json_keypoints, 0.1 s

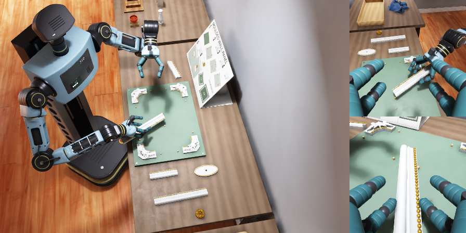R 451 19 95, 33 77 -55, 92 -39 0, 58, tips 19 -37 131, 19 37 131, -19 24 132, -19 -23 132. L 426 154 348, 43 -73 -53, -86 -51 0, 63, tips 19 40 131, 19 -39 131, -19 -39 131, -19 39 131. Base. Camera 986 -597 1486, -26 46 -85, 86 51 1
{"right": {"points": [411.6, -73.6, 161.3, 414.8, 34.2, 95.5, 487.0, 3.5, 95.5], "thumb": [18.6, -37.1, 131.1], "index": [18.6, 37.5, 131.0], "middle": [-18.6, 23.7, 132.1], "ring": [-18.6, -23.1, 132.4]}, "left": {"points": [374.2, 242.1, 411.7, 389.8, 133.2, 348.2, 461.4, 175.1, 348.2], "thumb": [18.6, 39.7, 130.9], "index": [18.6, -39.5, 131.0], "middle": [-18.6, -39.5, 130.8], "ring": [-18.6, 39.3, 131.3]}, "base": [0.0, 0.0, 0.000]}

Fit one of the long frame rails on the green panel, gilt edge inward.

{"right": {"points": [412.4, -48.4, 160.9, 391.6, 57.5, 95.4, 469.1, 43.4, 95.3], "thumb": [18.6, -37.3, 131.1], "index": [18.6, 37.8, 131.0], "middle": [-18.6, 5.5, 126.6], "ring": [-18.6, -4.2, 126.4]}, "left": {"points": [374.2, 242.2, 411.7, 389.9, 133.4, 348.3, 461.2, 175.1, 348.1], "thumb": [18.6, 39.5, 130.9], "index": [18.6, -39.2, 131.0], "middle": [-18.6, -39.6, 130.8], "ring": [-18.6, 40.1, 130.9]}, "base": [0.1, 0.1, 0.000]}
